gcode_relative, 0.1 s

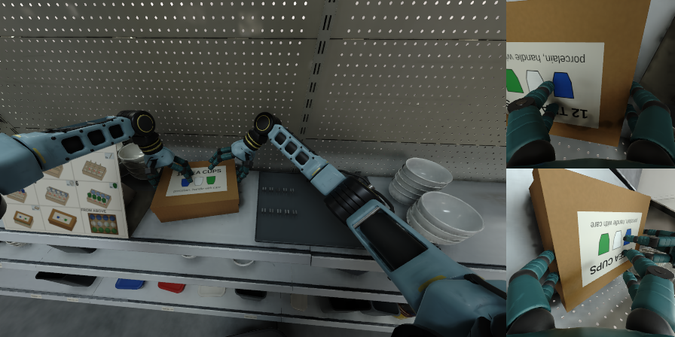R 593 17 110, -1 66 -75, 0 75 66, 100, tips 19 -58 131, 19 58 131, -19 58 131, -19 -58 131. L 591 202 93, 0 -14 -99, -1 99 -14, 100, tips 19 58 132, 19 -58 131, -19 -58 131, -19 58 131. Base. Head -8 42. Camera 137 -14 524, 73 -11 -67, -15 -99 0

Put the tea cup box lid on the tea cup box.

T1 G91 G1 X0.4 Y0.4 Z0.9 A0.6 B-0.2 C-0.3 S84.9
T2 G91 G1 X0.0 Y-0.7 Z0.1 A0.0 B0.0 C0.0 S85.9
